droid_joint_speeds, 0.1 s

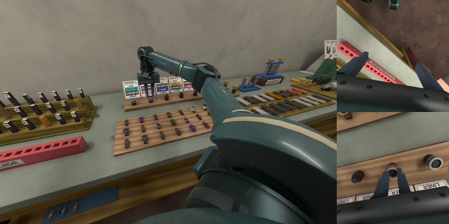R joints 98 50 -85 61 -91 102 -139, 554 -420 46, 0 0 -100, 51 86 0, 20. L joints 142 37 -117 91 130 -98 47, 427 197 206, 0 0 -100, 0 100 0, 110. Torso joints 333. Base. Head -48 35. Camera 88 -64 332, 55 -60 -57, -74 -67 0

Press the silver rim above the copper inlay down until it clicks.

[0.08, 0.26, 0.05, 0.34, 0.04, 0.13, 0.09, 0.82, 0.00, 0.00, 0.00, 0.01, 0.00, 0.01, 0.01, 0.00, 0.003, 0.000, 0.000, 0.00, 0.00, 0.00]
